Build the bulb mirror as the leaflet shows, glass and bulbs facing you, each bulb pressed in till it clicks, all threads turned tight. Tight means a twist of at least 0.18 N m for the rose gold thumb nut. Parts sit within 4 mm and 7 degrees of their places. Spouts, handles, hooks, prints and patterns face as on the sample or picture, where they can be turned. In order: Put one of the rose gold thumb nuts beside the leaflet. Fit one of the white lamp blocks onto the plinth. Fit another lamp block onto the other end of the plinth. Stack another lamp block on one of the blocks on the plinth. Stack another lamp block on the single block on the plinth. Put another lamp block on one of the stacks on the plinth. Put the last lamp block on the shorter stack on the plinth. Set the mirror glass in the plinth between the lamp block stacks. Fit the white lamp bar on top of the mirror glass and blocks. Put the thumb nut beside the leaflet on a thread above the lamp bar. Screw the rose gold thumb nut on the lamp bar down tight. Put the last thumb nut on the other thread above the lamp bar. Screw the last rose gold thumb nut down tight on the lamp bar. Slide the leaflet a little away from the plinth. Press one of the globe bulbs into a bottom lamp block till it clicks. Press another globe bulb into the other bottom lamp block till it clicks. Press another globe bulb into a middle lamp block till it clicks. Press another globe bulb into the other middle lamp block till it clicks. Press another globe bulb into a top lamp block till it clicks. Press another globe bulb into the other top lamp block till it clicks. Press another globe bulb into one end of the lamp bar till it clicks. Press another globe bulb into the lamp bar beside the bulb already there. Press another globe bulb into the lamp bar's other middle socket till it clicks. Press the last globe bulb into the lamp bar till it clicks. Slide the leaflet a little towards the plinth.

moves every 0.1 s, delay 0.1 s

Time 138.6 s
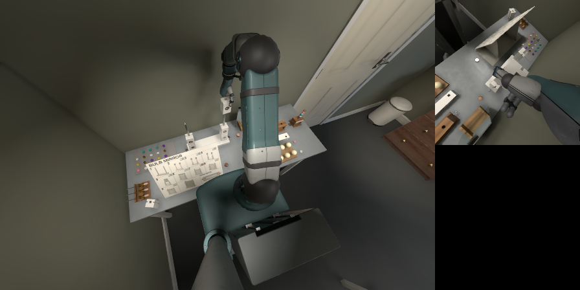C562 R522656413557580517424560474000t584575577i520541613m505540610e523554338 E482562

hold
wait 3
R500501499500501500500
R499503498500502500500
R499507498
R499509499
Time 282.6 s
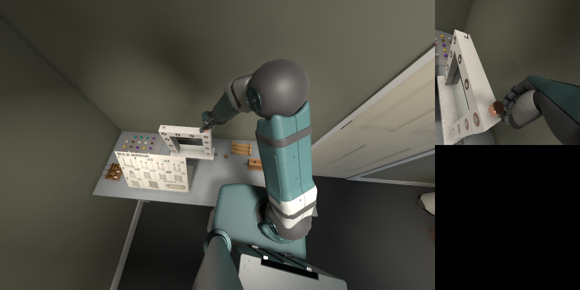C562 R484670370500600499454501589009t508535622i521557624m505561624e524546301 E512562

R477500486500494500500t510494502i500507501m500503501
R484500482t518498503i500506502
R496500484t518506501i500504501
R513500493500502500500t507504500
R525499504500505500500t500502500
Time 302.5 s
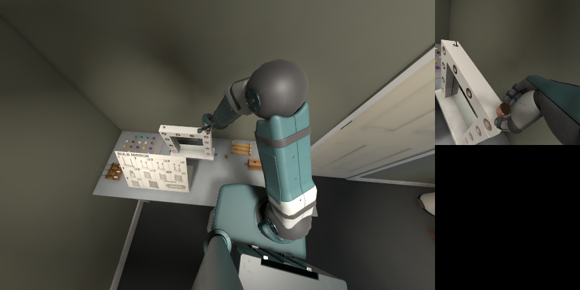C562 R483671367486599496472500596036t515521624i521572625m504572625e524546301 E512562

R498499499503489493500
R498500499504487491500
R499500499504486491500
R499500499504486491500
R498500499505486492500
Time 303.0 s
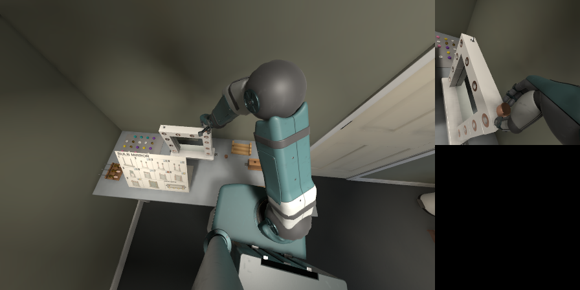C562 R483671367500600501452500588036t515521624i521572625m504572625e523546300 E512562

R498500499505487492500
R499500498505487492500
R499500498506486492500
R499501498506487493500
R499500499504492496500
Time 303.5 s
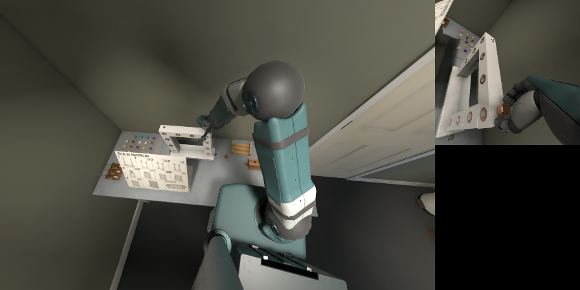C562 R482671367513598513431500573036t515521624i521572625m504572625e522545300 E512562

hold
R500500500
hold
Rt500505500i500496500m500496500
hold
Ri500496500m500496500
Rt500504500i500496500m500496500
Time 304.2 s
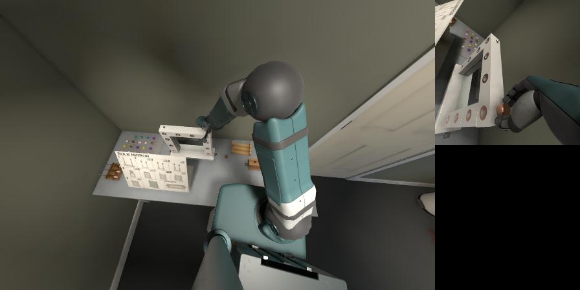C562 R482671367515598515428500570030t515524624i521569625m504569625e522545300 E512562

Rt500503500i500496500m500496500
Rt500504500i500496500m500496500
Rt500498500i500496500m500495500
Ri500501500m500496500
Rm500495500
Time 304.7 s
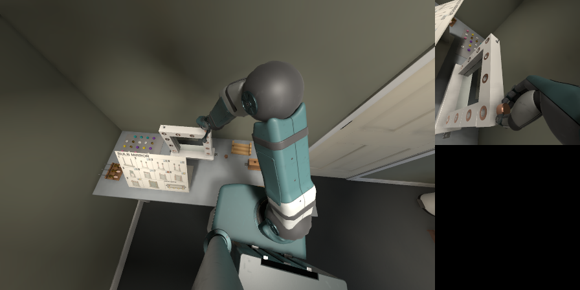C562 R482671367515598515428500570023t515525624i521565626m504563625e522545300 E512562

Rt501513497i500493498m500497499
Rt502524493i500485495m501494497
Rt502520494i500487496m501495497
R500500499500501501500t502522493i499486495m501494496
R500500500497506503500m500493497
R501499501495511506500t503525491i499484494m500492496
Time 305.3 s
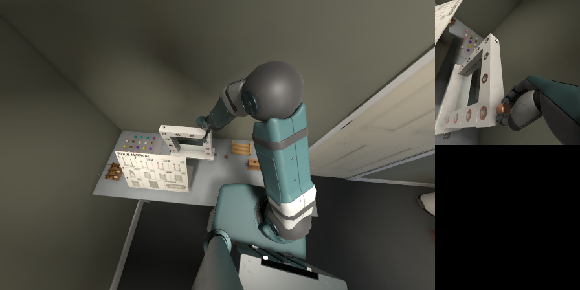C562 R482672367514598515429499571019t514529624i521563625m504562625e522545300 E512562

R501499501494513507500t504528489i499482493m500491496
R501499502494514508500i499482493
R502499502494514508500t507530488i499481493m501490496
R502499502495514508500
R502499502496514508500t510530488
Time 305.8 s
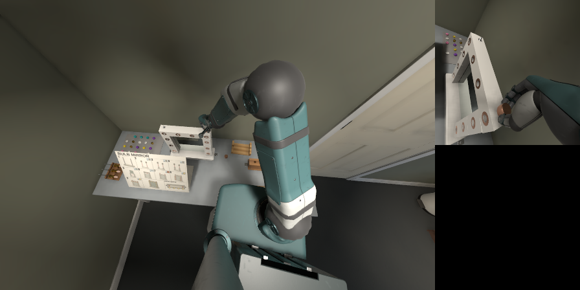C562 R482672367502600502449500586018t510529623i521562625m504562624e523546300 E512562

R502499501496514509500m500490496
R503499501496514509500
R503499501497513509500
R502499501498508506500t512530488
R501499501499503502500
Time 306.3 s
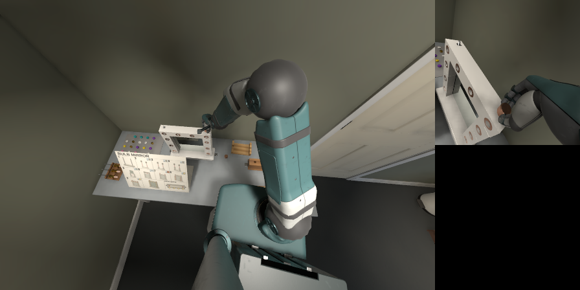C562 R483671367486599496471499596018t510529623i522562625m504562624e524546301 E512562

hold
Rt513530488
Rt511523492i499486494m500492497
Rt504508498i499495498m500497499
Rt500499500i500501500m500501500
Rt500497500i500503500m500503500
